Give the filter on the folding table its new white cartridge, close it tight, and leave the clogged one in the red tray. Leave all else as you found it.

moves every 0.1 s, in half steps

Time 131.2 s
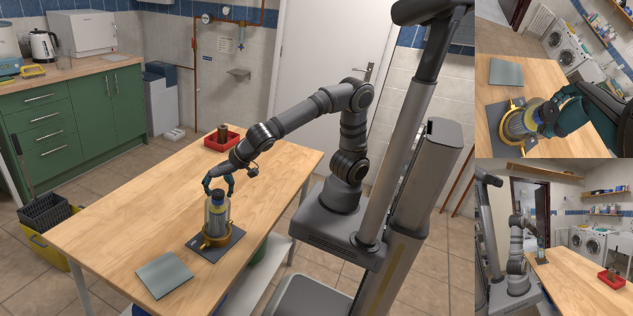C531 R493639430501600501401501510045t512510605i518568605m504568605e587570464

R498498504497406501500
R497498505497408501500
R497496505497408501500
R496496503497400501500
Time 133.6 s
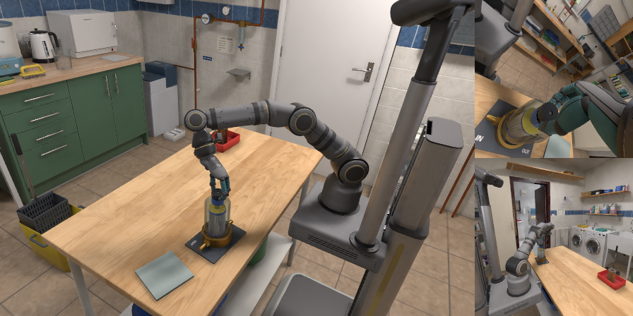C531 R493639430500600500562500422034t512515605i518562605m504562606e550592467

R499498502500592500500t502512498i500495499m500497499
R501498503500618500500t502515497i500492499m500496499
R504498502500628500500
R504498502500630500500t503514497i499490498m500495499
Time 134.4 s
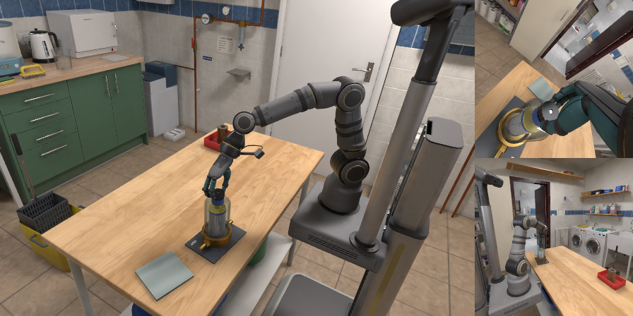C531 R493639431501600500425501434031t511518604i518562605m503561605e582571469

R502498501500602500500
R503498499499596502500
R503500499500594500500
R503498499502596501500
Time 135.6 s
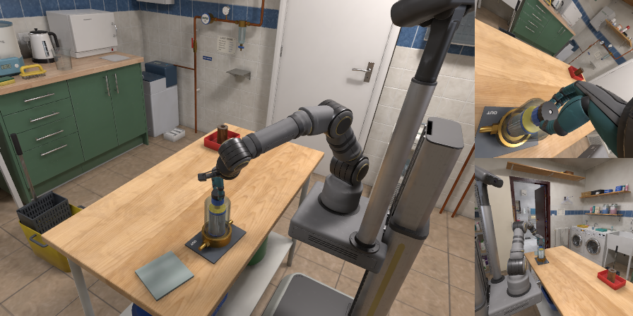C531 R493639431500600499484501599031t512517604i518561605m503561605e569582447

R501500503503610499500
R501500503501566498500
R501498503501528498500
R501498503
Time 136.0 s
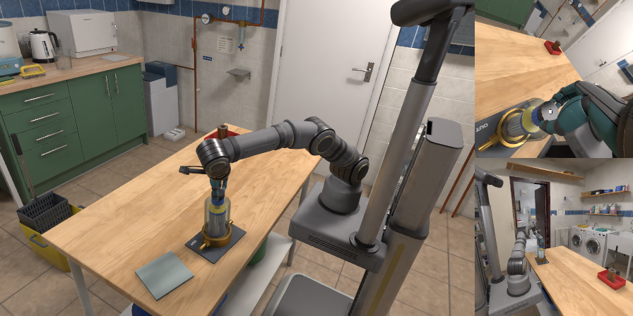C531 R493639430500600500523500597031t512517604i518561605m503561605e558594442

Rt503510499i500493499m500497499
hold
R501498503500498500500t502506499i500496499m500498499
R499498502500494500500t500501500i499500500m501500500
R499498502500492500500t500500499i500501500m500501500
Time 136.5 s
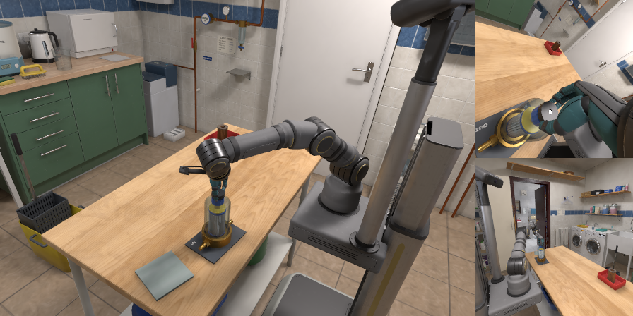C531 R493639430500600500522500598033t512516605i518562605m504561605e558594442

R499498502500490500500t500499500i500502500m500502500
R499500502500470500500t500498500i500502500m500502500
R499500502500430500500t500498500i500503500m500503500
R501498503499394502500t500495500i500505500m500506500
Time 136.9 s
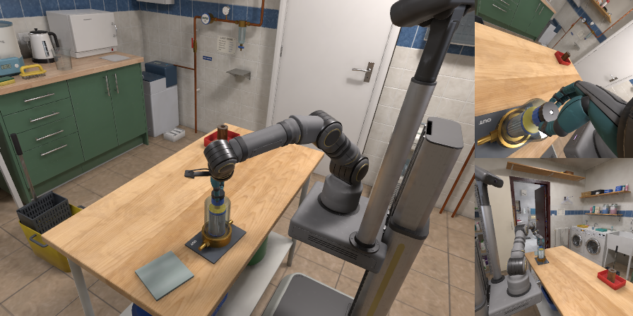C531 R492639431500600500495500600038t512514604i518565605m503564605e562589443

R504496502499374502500i500504500
R504498502500368500500t501497500i500502500m500503500
R502498501500368500500
R502498501500368500500
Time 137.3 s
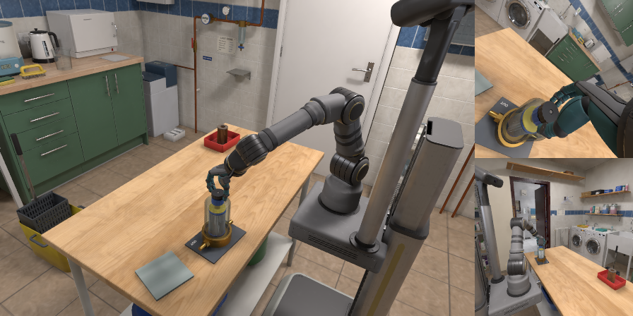C531 R493639430500600500424500565045t513510604i518568605m503568605e578575454

R502498501498368499500
R501498503498374499500
R501498503497388501500
R500498504497402501500
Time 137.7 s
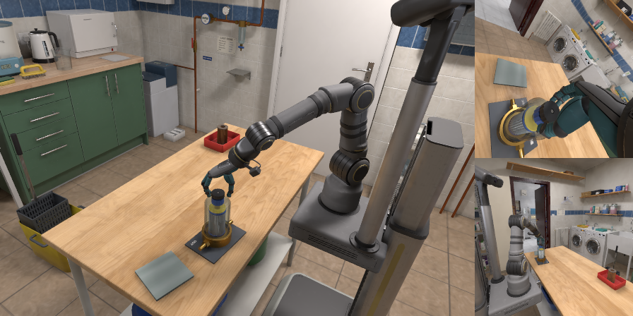C531 R493639430501600500400501494045t513510604i518568605m503568605e587570465

R498498504497410501500
R496496505499410502500
R496496505497410501500
R498496504497400501500
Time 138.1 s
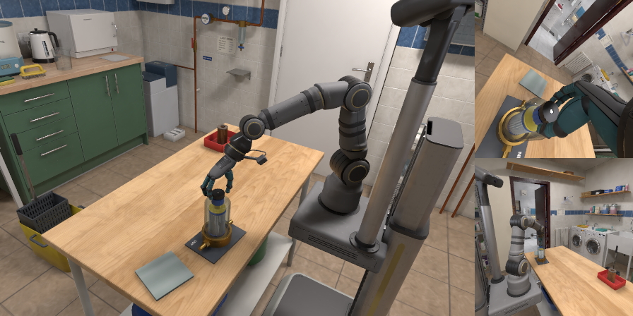C531 R493639431500600501419501442045t513510604i518568605m503568605e586570468

R499498502496386498500
R497498501496374498500
R497498501496368498500
R497498501496368498500
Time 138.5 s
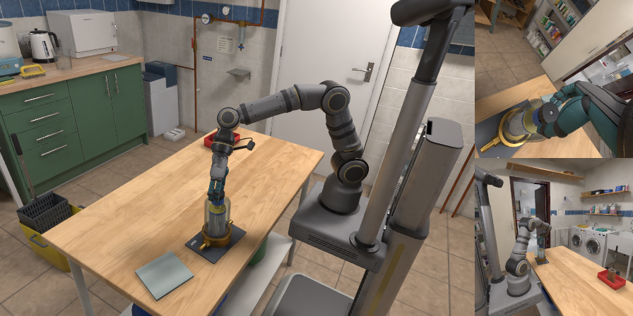C531 R493639430500600501483501402045t513510604i518568605m503568605e572575470

R499498502496368498500
R498498504496368498500
R500498504498368499500
R500500504499396497500
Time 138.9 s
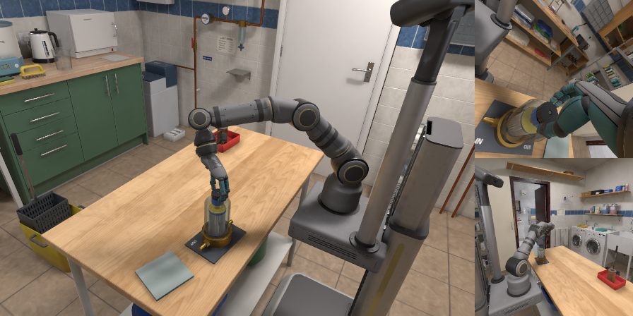C531 R493639430499600500560500420045t513510604i518568605m503568605e553589469

R503502504501442498500
R502500505501480498500
hold
R501498503
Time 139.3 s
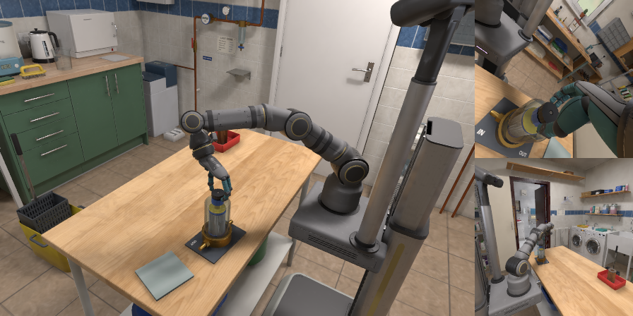C531 R493639431500600500572500431045t513510604i518568605m503568605e547596466

Rt500501500m500499500
R502500501500502500500t500507500i500494500m500494500
R501498503500506500500t500511500i500489500m500488500
R501498503500508500500t500505500i500497500m500499500
R501498503500510500500t501513498i500493499m500498499
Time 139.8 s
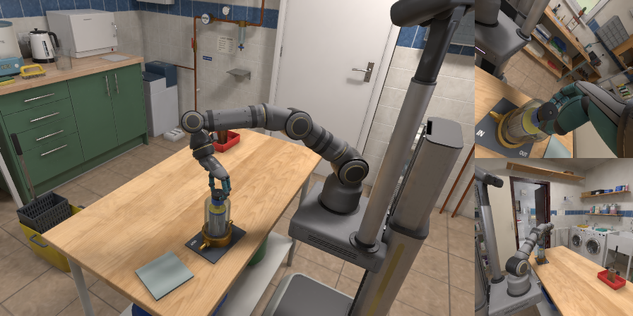C531 R493639431500600500570500429034t513516605i518562606m503562606e548596466

R501498503500510500500t502522494i499487497m500495498
R502498501500512500500t503526492i499484496m500492498
R502498501500536500500e528464507
R503498499500576500500t503527491i499481494m500490497
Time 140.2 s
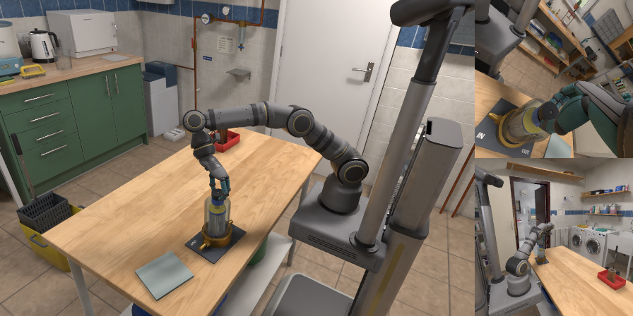C531 R493639431500600501566500425031t512518604i518562605m503562605e550593467

R502498501499610502500
R502498501499626502500i500482495
R500498500499628502500
R499498502500628500500
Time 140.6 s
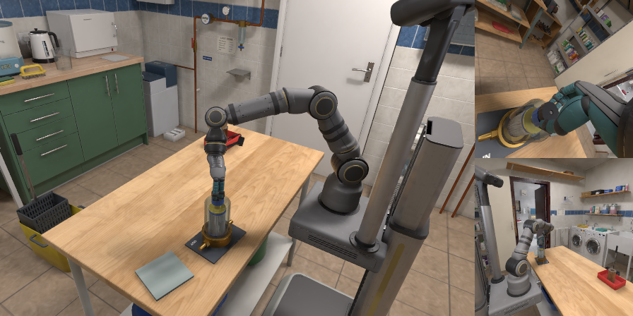C531 R493639430500600501495501400031t512518604i518561605m503561605e567578470

R501498503500628500500
R501498503500626500500
R501498503499618502500
R501498503499606502500
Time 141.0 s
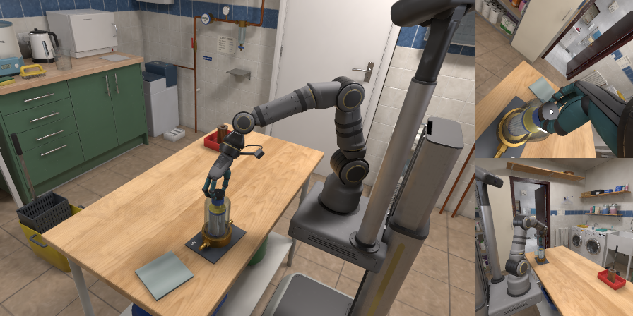C531 R493639430501600500426501433030t511519604i519561605m503562605e583571468

R502498501499596502500
R502498501500592500500
R500498500502592501500t506526492i498481495
R499498502503596499500
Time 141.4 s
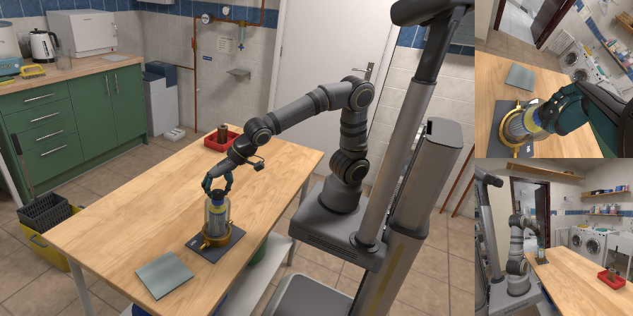C531 R493639430501600499401501486030t510519604i519562605m502562605e588570466

R499498502504608502500
R499498502504616502500
R499498502504604502500
R499498502502584501500
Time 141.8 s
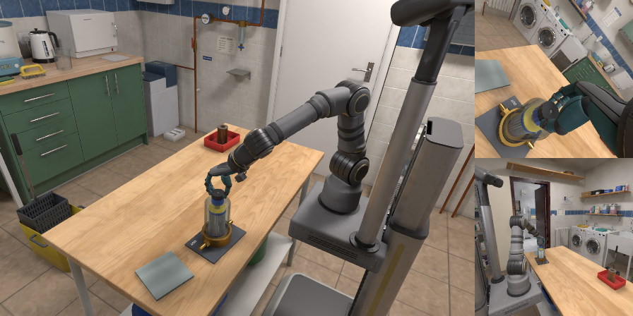C531 R493639430500600499414501551030t512519604i519562605m502562605e582572459

R499498502502568501500
R499498502503562499500
R499498502503560499500t504519494i497485496m501493498e465528457
R499498502500560500500t505521494i497484496
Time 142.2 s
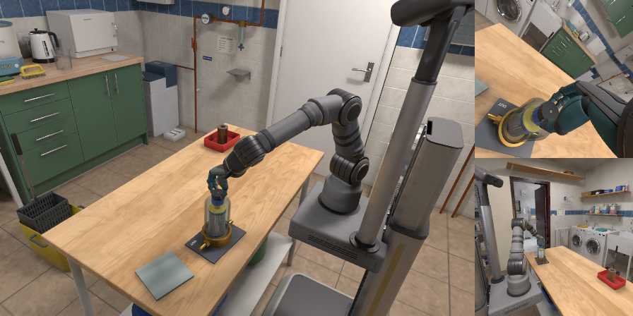C531 R493639430500600500442500581031t512519604i519562605m502562605e575576453

R501498503500560500500t505519495i498486497m501494499
R501498503500562500500t504519495
R501498503501562498500
R499498502500560500500
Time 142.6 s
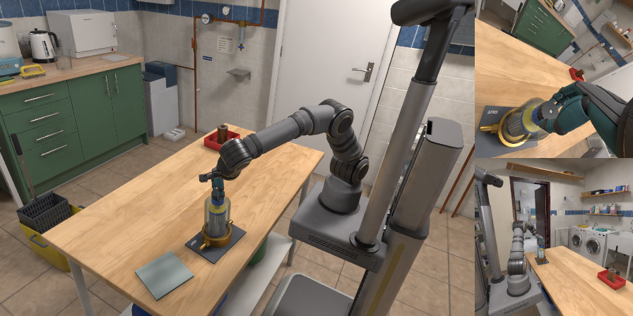C531 R493639430500600500477500597031t513518604i518562606m503562605e568583446

R500498504500560500500t503520494i498485496m501493498
R500500504500560500500t504523493i498483495m501492497
R501500503500560500500t506525492i498482495m501491497
R501498503500558500500t507527491i499482495
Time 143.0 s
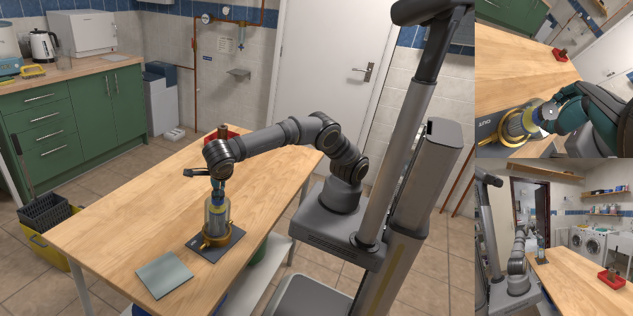C531 R493639430500600500509500600030t511518604i518561605m503561605e561591442

R501498503500540500500
hold
hold
hold
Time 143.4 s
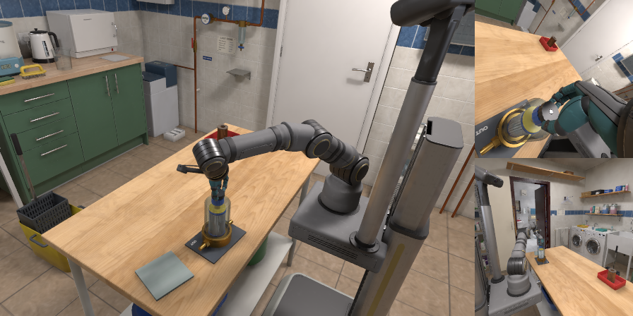C531 R493639430500600500530500595030t509519604i519561605m504561605e557596441

R503498504500498500500t508521494i498486496m500493498
R503498504500494500500t503507499i499495499m500498499
R501498503500492500500t500499500i500501500m500501500
R501498503500484500500t500499500i500502500m500502500
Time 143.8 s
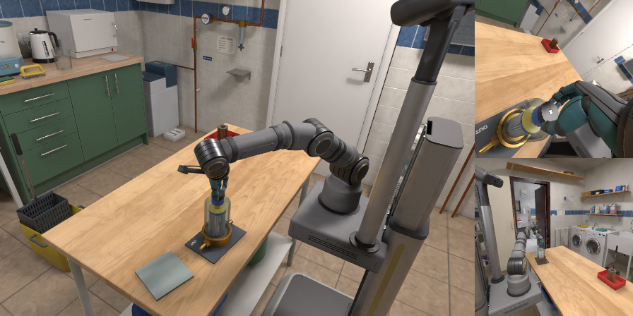C531 R493639431500600500526500596033t509516604i519562605m504562605e558595442

R501498503500452500500t500499500i500502500m500502500
R501498503500414500500t500499500i500502500m500503500
R502498501500386500500t501494500i500505500m500506500
R502498501500376500500t502493500i499506500m500506500
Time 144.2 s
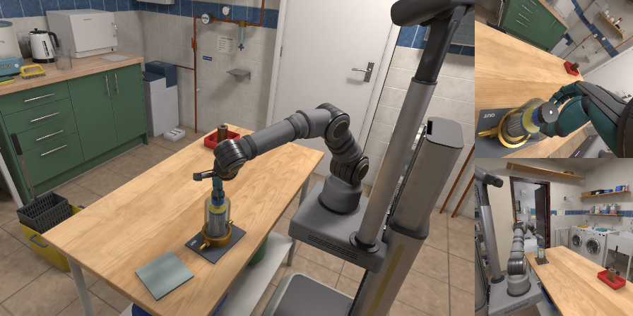C531 R493639431500600500474500597041t510513604i519566605m504567605e567584445

R502498501500374500500t503494500i499504500m500503500
R502498501500374500500t502498500i499501500
R502498501500374500500t502501500
R501498503500382500500
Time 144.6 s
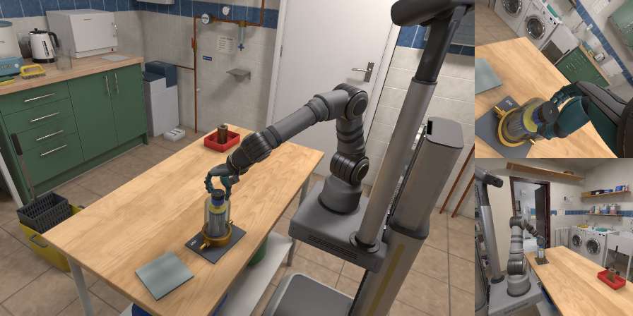C531 R493639430500600501413500550046t512509604i518568605m504569605e581573457

R501496503499420502500
R498496504497462501500
hold
hold
